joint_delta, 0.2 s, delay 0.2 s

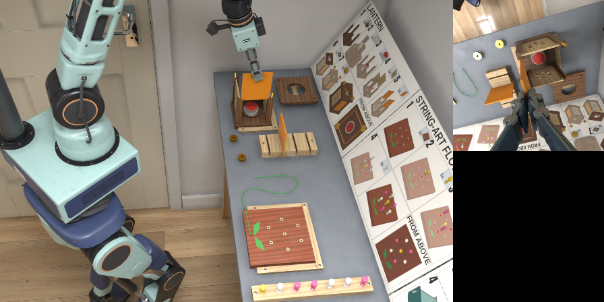R joints 22 19 17 115 -26 35 54, 516 -107 210, 23 -19 -95, 64 77 0, 3. Torso joints 405. Base. Camera -308 -749 1061, 49 44 -75, 69 -72 3

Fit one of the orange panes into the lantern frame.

R478532475515467457536497 B500500500
